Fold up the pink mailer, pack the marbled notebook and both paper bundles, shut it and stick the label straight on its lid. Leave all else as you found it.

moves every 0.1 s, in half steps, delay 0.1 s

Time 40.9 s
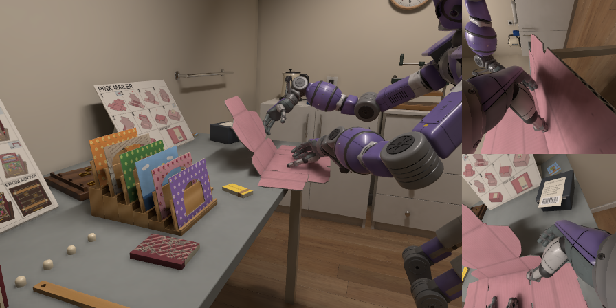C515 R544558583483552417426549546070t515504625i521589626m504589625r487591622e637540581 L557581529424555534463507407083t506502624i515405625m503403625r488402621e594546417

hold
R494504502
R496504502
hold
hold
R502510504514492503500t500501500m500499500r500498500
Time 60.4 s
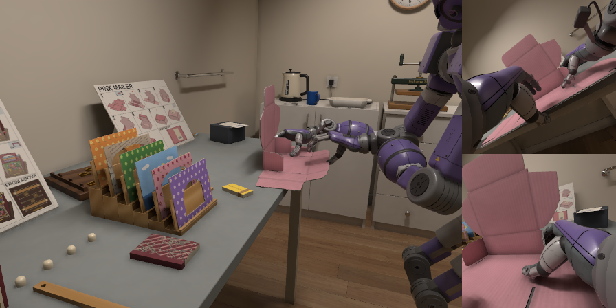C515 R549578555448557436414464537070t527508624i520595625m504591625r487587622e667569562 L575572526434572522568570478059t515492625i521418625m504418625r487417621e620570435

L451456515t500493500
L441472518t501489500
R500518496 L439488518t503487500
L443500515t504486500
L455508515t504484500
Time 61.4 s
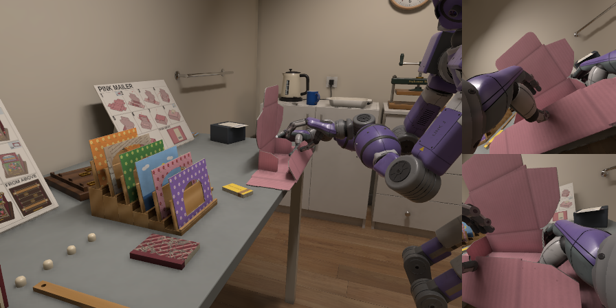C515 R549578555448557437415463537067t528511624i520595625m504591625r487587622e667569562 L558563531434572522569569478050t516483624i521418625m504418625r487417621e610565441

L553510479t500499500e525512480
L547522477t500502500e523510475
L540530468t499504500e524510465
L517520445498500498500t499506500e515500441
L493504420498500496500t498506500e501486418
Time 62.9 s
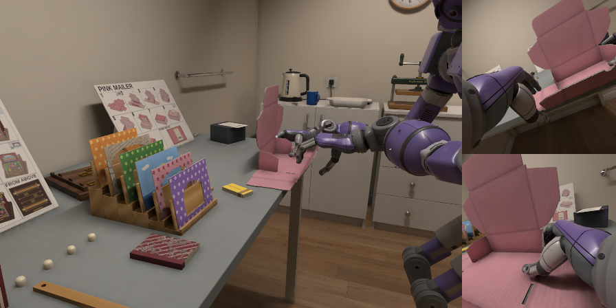C515 R549578555448557437415463537067t528511624i520595625m504591625r487587622e667569562 L559569481460586530584548474057t515489624i521417625m504417625r487416621e613538385

L498502500500500498500
hold
hold
L478510505499506488500
L459520510501514476500
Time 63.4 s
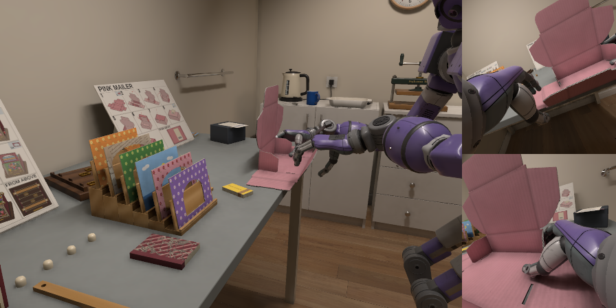C515 R549578555448557437415463537067t528511624i520595625m504591625r487587622e667569562 L558569480463587532585546473057t515489624i521417625m504417625r487416621e613536384

L449520511500516470500
L453518513502516472500
L471514522503510482500
L494514528
L504514532
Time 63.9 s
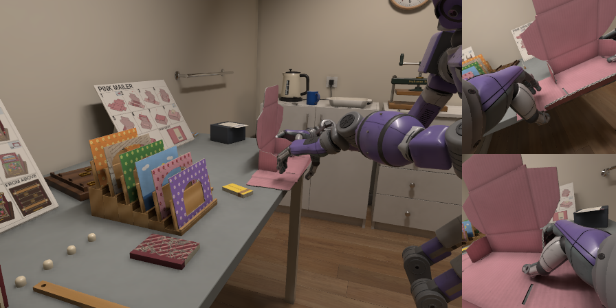C515 R549578555448557437415463537067t528511624i520595625m504591625r487587622e667569562 L548574484487593535589527463057t515489624i521417625m504417625r487416621e605532387

L500510530
L483498523
L467484518
L461480520500500498500
L464480528498500494500
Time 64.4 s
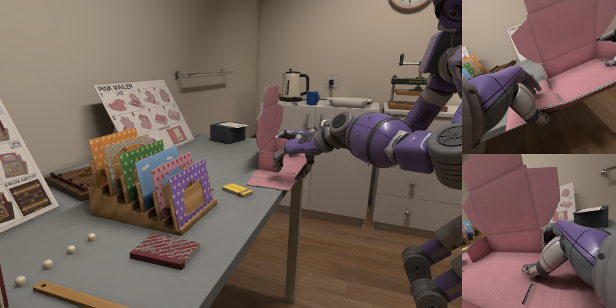C515 R549578555448557437415463537067t528511624i520595625m504591625r487587622e667569562 L546574491487593535589527463058t515490624i521417625m504417625r487416621e602537394

L470482538498500492500e462496542
L479486545498500492500e465500546
L491492549496500492500e469506548
L503498548496500492500t501497500e475508548
L515502547498500492500
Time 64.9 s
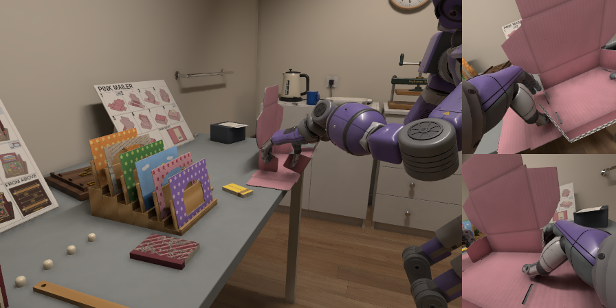C515 R549578555448557437415463537067t528511624i520595625m504591625r487587622e667569562 L540570501493594533590519462059t514491624i521417625m504417625r487416621e593537405

L523508543497500490500t502497500
L532514534495500490500
L535518524495500490500
L523514513
L504506504t502500501
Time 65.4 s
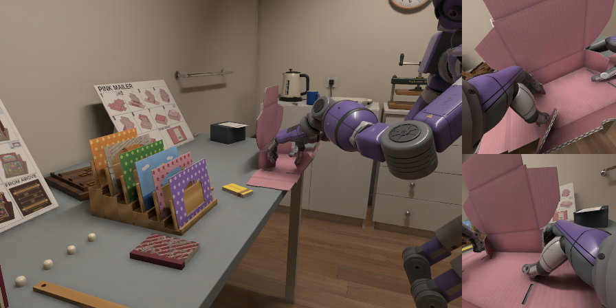C515 R549578555448557437415463537067t528511624i520595625m504591625r487587622e667569562 L547573510501596529592511462056t514488624i521417625m504417625r487416621e590540414

L479492489502500504500t502501501
L458482474505500512500
L457482458505500514500
L465488448505500514500t500501500
L472494442505498516500t499501499
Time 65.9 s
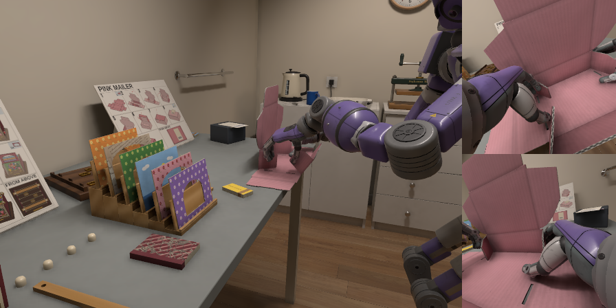C515 R549578555448557437415463537067t528511624i520595625m504591625r487587622e667569562 L541570506496595532591517462056t516488625i521417625m504417625r487416621e591538410

L480502439503498518500e527484444
L484506437501498518500
L488508439499498518500
L494506462499498512500
hold
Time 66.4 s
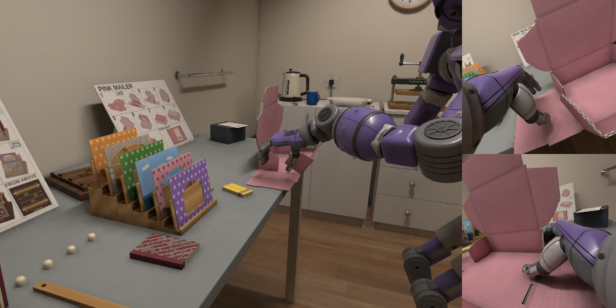C515 R549578555448557437415463537067t528511624i520595625m504591625r487587622e667569562 L535570490480592533588532464057t516489624i521417625m504417625r487416621e598535396

L498500500
hold
hold
hold
L507504480496496508500
L518508461493494518500
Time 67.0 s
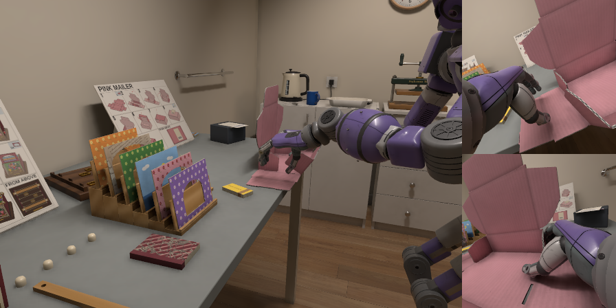C515 R549578555448557437415463537067t528511624i520595625m504591625r487587622e667569562 L535570488478592533587534464057t516489624i521417625m504417625r487416621e599535395

L523508453491492523500
L521508455489492525500
L519508455489492525500
L517510457491494523500
L512524467497496516500
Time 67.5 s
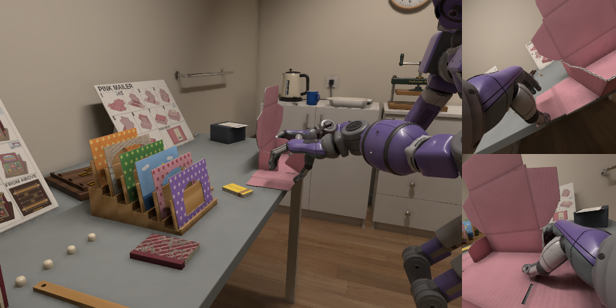C515 R549578555448557436415463537067t528511624i520595625m504591625r487587622e667569562 L540572475456587523580549467057t516489624i521417625m504417625r487416621e609535386

L503538482501498510500
L497544488502500506500e516516501
L494540492502500506500e510514503
L474524504
L455502517t499501500i500499500m500499500
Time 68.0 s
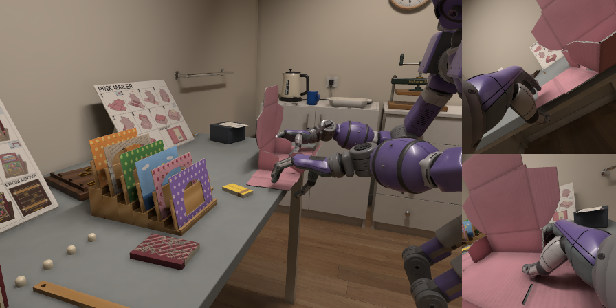C515 R549578555448557437415463537067t528511624i520595625m504591625r487587622e667569562 L540581470449583523576556468057t516489624i521417625m504417625r487416621e615538384

L465472516
L487448511i500499500m500499500r500499500
L498436508
L501436512500498500500t500501500i500499500m500498500r500498500
L503438520500494498500
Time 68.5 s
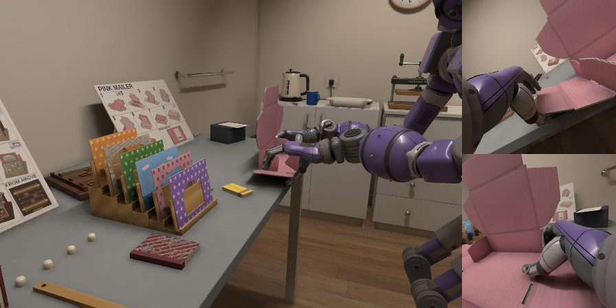C515 R549578555448557437415463537067t528511624i520595625m504591625r487587622e667569562 L534570474449583523576556468060t515492624i521416625m504416625r487415621e610537387

L505440524498492498500t500501500i500498500m500498500r500498500
L508442530498492496500t501500501e467498524
L510444535500490496500t501501501i500497500m500498500r500498500e464502536
L510450541498488494500i500498500
L511456547497486490500t501500500i500498500m500498500r500498500
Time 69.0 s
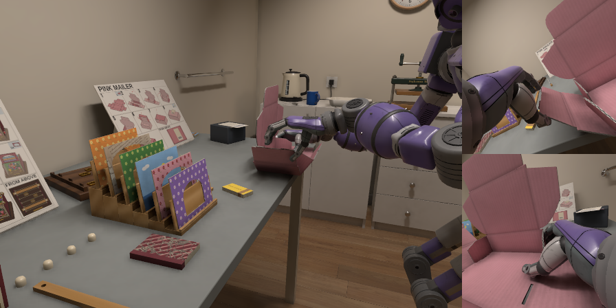C515 R549578555448557437415463537067t528511624i520595625m504591625r487587622e667569562 L536554481449584518580554474068t515496625i521413625m504413625r487413621e603536392

L511464553497486486500
L511470557497484484500t501500500i500497500m500497500r500497500
L512478561495484478500
L514486563497488476500
L511494549499492486500t514498502
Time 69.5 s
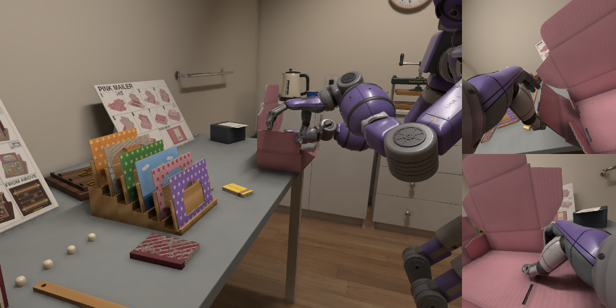C515 R549578556448557437415463537067t528511624i519595625m504591625r487587622e667569562 L540546494461592508590540484073t500498622i521410625m504410625r487409621e591541414

Lt520497503
R500516492 L498502506500496498500i500503500m500501500
Lt501500500i500501500m501500500
Lt499501500
R500518494 L498502500502500498500i500499500
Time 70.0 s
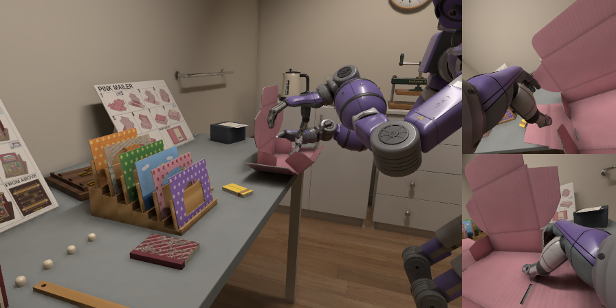C515 R549578555448557436414464537067t528511624i520595625m504591625r487587622e667569562 L542546499465593507592536486071t516496625i521411625m504410625r487409621e588541423

L496508500505506488500e497494486
L492514498511512475500m499500500
L492514498514516471500
L492516498514516469500
L492516498514516469500
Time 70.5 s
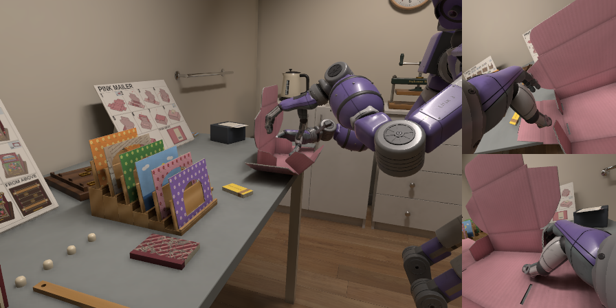C515 R549578555448557436414464537067t528511624i520595625m504591625r487587622e667569562 L541549499483597517596521479072t515497625i521410625m504410625r487409621e588540419

L492516500514516469500
L494516500514516471500
L496518498515514475500t500501500i500499500m500499500
L516520493512506495500
L537520488507496518500t500501500i500498500m500498500r500499500
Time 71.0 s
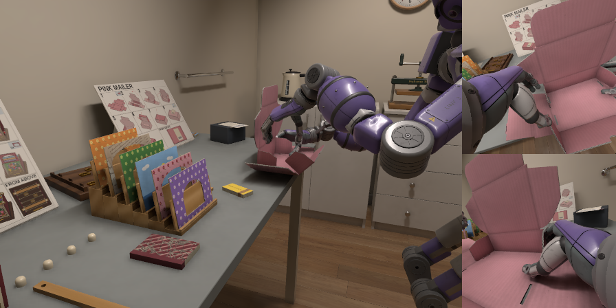C515 R549578555448557436414464537067t528511624i520595625m504591625r487587622e667569562 L541553499510595530595500468072t515497625i521410625m504409625r487409621e589540416

L547520485506490530500
L547522485506488532500t500501500r500498500
R500518494 L543522489506486530500
L538520494504484530500
L530520498502482528500
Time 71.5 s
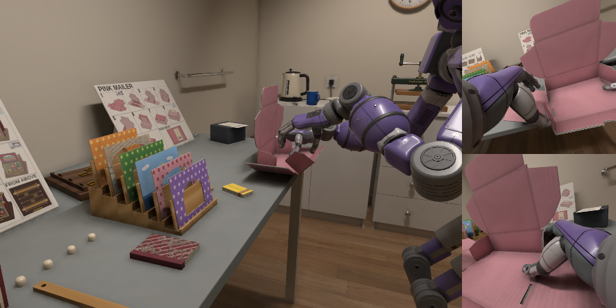C515 R549578555448557436414464537067t528511624i520594625m504591625r487587622e667569562 L552558496482592535594527478075t515498625i521408625m504408625r487407621e602548406

L524520501504480526500e539536510
L520518503504478526500e539538518
L516516503503478524500i500501500r500501500e537538524
L500510508501484518500e522526525
L483504511501492512500t500499500m500501500
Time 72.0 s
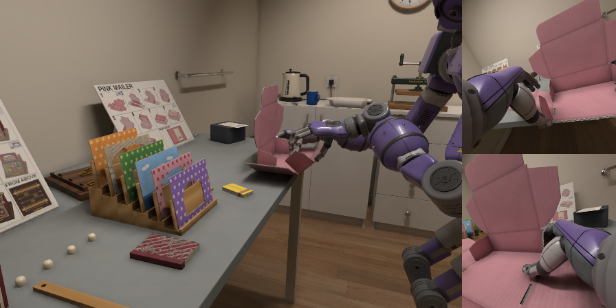C515 R549578555448557436414464537067t528511624i520594625m504591625r487587622e667569562 L557562496455583531587549496075t515498625i521409625m504408625r487407621e613559409

L473502514500496508500t500496500i500503500m500502500
L469506514498498506500t501489501i500505500m500503500r500501500
L467508516498496508500t503484501i500508500m500504500
R500520492 L471510516501498510500t504498500i500498500m501500500
L479514515499512510500t506504500m500499500
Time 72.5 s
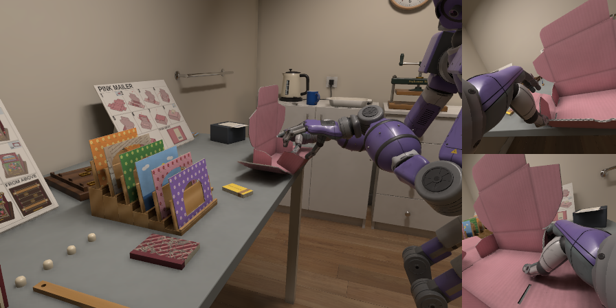C515 R549578556448557437415463537066t527512624i519595625m504591625r487587622e667569562 L552560499448580530583555499060t511489624i521415625m504411625r487408621e612560414

L489518513497528510500t505511500
L495516510497536510500t505513500
R500520492 L500502508499536512500t501505500e489462447
L503500510497536510500
R500518492 L501500510494536506500t499499500
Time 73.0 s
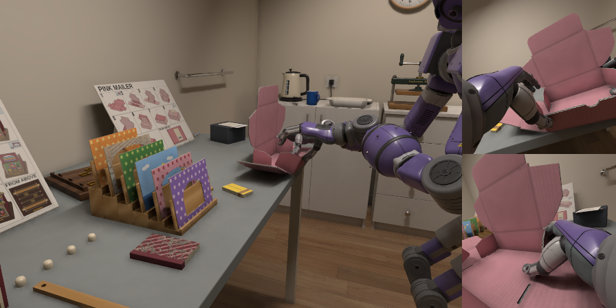C515 R549578555448557436415463537066t528512624i520595625m504591625r487587622e667569562 L550562503450576541575562476075t517500624i521410625m504410625r487409621e610555405

L501502510492536504500t498497500
L501502512490536503500
L501504514486534497500t498496500
L497506514480532493500t499496501
L497506514475526489500
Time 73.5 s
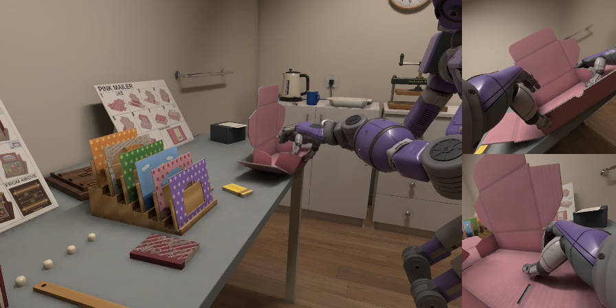C515 R549578555448557437415463537066t528511624i520595625m504591625r487587622e667569562 L552563506463580547562559448073t515498624i521410625m504410625r487409621e604543398

L497508514473522486500t500497501
L497510516473520484500
L497512516471516482500
L495514516469508482500t501498500
L495516514467502482500e457466549
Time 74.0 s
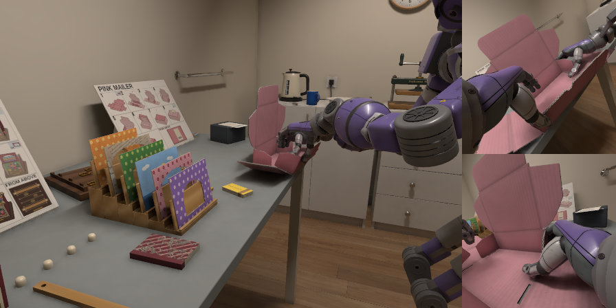C515 R549578555448557437415463537066t528512624i520595625m504591625r487587622e667569562 L552566510483594529557534425072t514497625i521410625m504410625r487409621e590530402

L495516510465498486500
L492514504465494488500
L492516500467490486500
L490516499467486486500
L490518497467486488500
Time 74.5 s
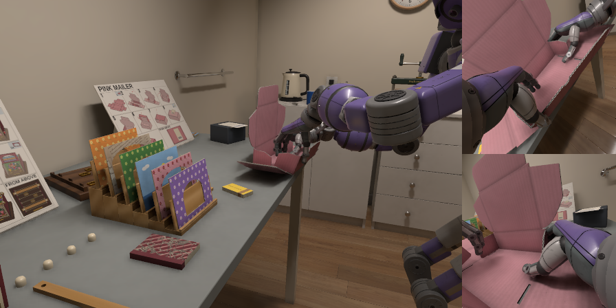C515 R549578555448557437415463537066t528512624i520595625m504591625r487587622e667569562 L551571510495600498563502423071t516496625i521410625m504410625r487409621e581523416

L492518494469488492500
L494510496480494497500
hold
Lt499499499
L498502500500500500500
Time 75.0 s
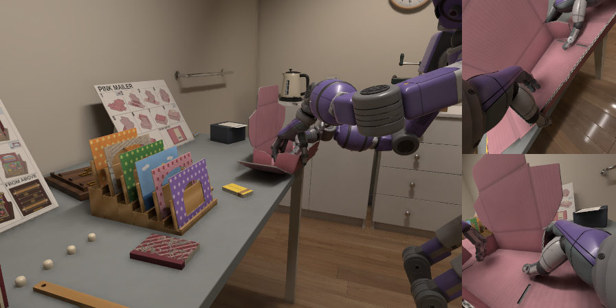C515 R549578555448557437415463537066t527512624i520595625m504591625r487587622e667569562 L550573509501598480568485428071t516496624i521410625m504410625r487409621e577521426

L498496500
L502472496500500498500
L506444494502502496500
L510430491t499500500e491462488
L507432488502500496500t499501501m500499500
L494456474512494491500t500502501i500499500m500498500r500499500
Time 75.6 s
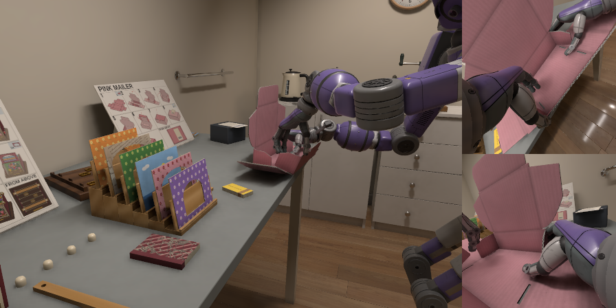C515 R549578555448557436415464537066t528512624i520595625m504591625r487587622e667569562 L551563507502598481567484428071t515495624i521410625m504410625r487409621e576516424

L477476457523486487500m500499500r501500500
L469488446529482486500t501502500i500498500m500498500r500498500
L469492448529482486500t500503500i500497500m500497500r500497500
L471492450529484486500t500503500
L471492450529482486500t500503500i500498500m500498500r500498500
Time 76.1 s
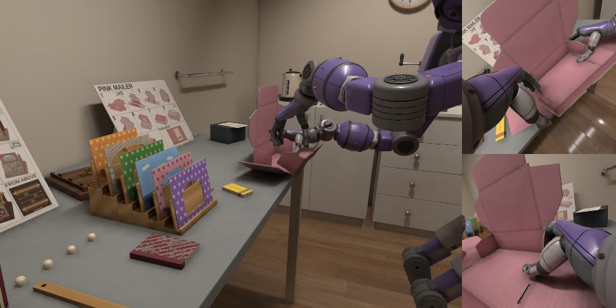C515 R549578555448557436415464537066t528511624i520595625m504591625r487587622e667569562 L547556498513599501574491433076t515499625i521408625m504407625r487407621e581515409

L471492448529482486500i500498500m500498500r500498500
L471492446529482486500t500502500i500497500m500497500r500497500
L471496448529484486500r500498500
L469502448529486486500t500502500i500498500m500498500r500498500e535496456
L469508444531488486500
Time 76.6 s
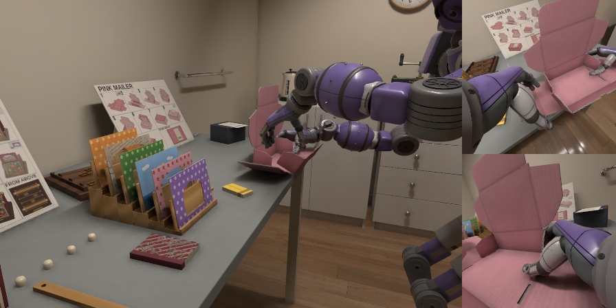C515 R549578555448557436415464537066t528511624i520595625m504591625r487587622e667569562 L540553485523592530583497444084t515503624i521404625m504403625r487403621e590516394

L471514444531490484500t500502500i500498500m500498500r500498500
L468524440531494482500i500499500
L468530442531498482500t500501500i500499500
L473542448533498484500
L480552459533498484500
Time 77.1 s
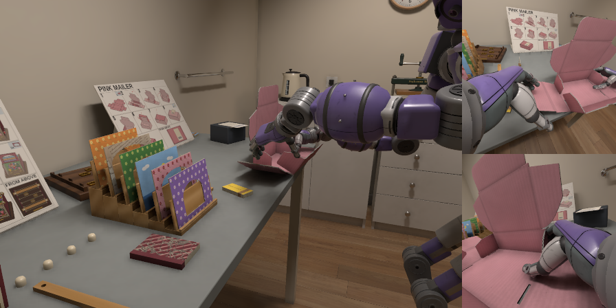C515 R549578555448557436415464537066t528511624i520595625m504591625r487587622e667569562 L532557470533576556587499450089t515505624i521401625m504401625r487401622e597519388

L489568477533500482500
L498578496531500482500
L509554521519500489500
L520516539504500498500
L523480545488500507500e503476480
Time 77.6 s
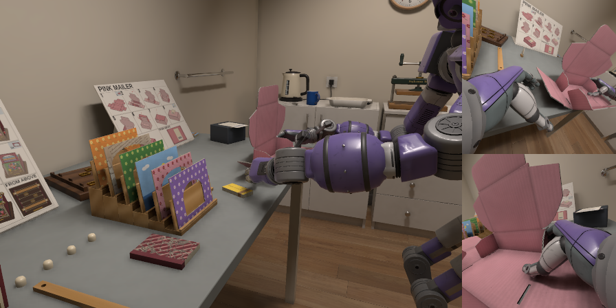C515 R549578555448557436415464537066t528511624i520595625m504591625r487587622e667569562 L531572467542552574587500451089t515505624i521401625m504401625r487401622e599533394

L520458541479500511500e498452470
L520450541473500514500e492444474
L523454545471500516500
L523460547471500516500
L525464549469502516500
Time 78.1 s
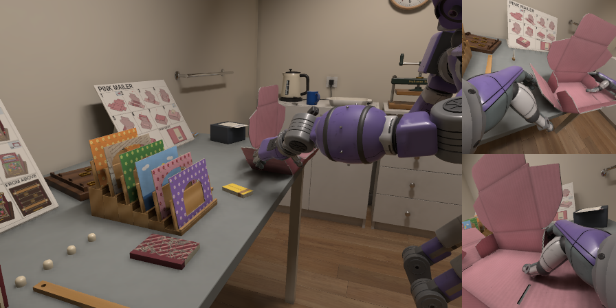C515 R549578555448557436415464537066t528511624i520595625m504591625r487587622e667569562 L537563478536569563587500451089t515505624i521401625m504401625r487401622e598523389

L527472548469502516500
L525480547469500518500
L523490543473496520500
L522496541477494523500
L524504537486492529500
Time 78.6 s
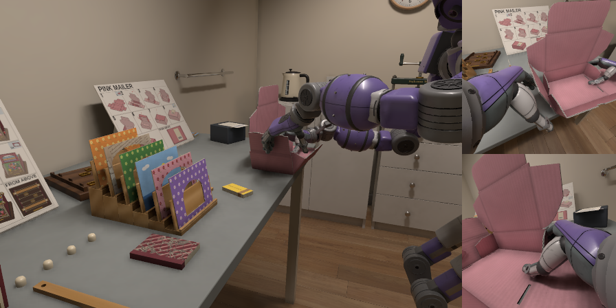C515 R549578555448557436415464537067t528511624i520595625m504591625r487587622e667569562 L542557489522588541588501452089t515505624i518401625m504401625r487401622e592516392

L526510533494492530500i503501501
L526514531500492530500i505500501
L526518531502492532500i507500501e506532508
R495520486 L526520529502490530500i508501501
L526522529502490528500i509501501
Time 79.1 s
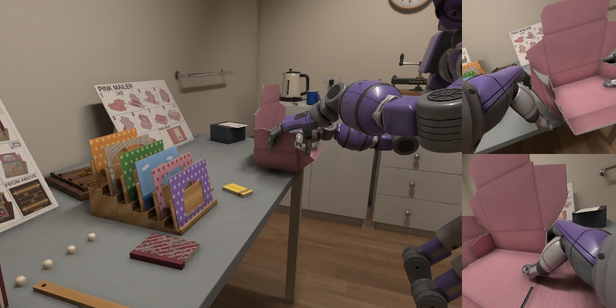C515 R550578556448557436415464537068t528510624i519595625m504591625r487587622e667569563 L545558493490592538591524466090t515505624i514400625m503401625r487401622e593521393

L524524529502488526500i510502501
L522524527501486524500
L518520525499494514500i510503501
Li510503501
Li510503501
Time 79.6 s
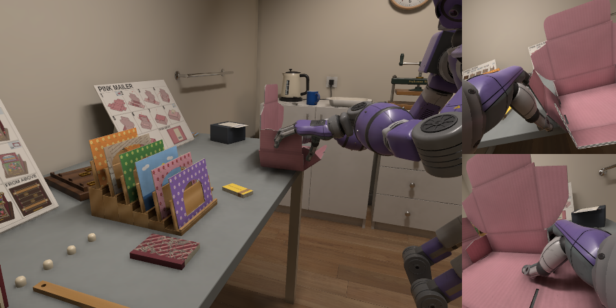C515 R550578557448556436415464538069t528509624i518595624m504591625r487587622e667568563 L548561495464584540588545484090t515505624i517400625m503401625r487401622e596533396

L507510518492508500500i511503502
hold
Li511504502
L507512518i512504501
Li512504501
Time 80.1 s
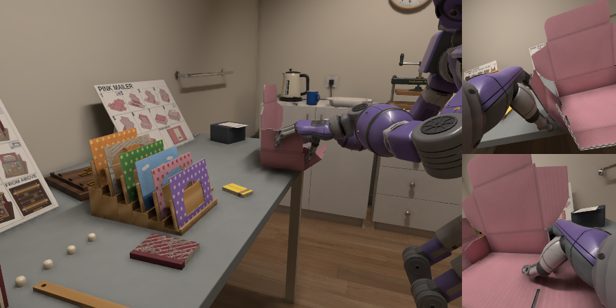C515 R550578557448556436415464538069t527509624i518596624m504591625r487587622e667568563 L548560495463584541587546484090t515505624i519400626m504401625r487401622e597533396

hold
hold
Li508504500
Li501502500
Li499501500
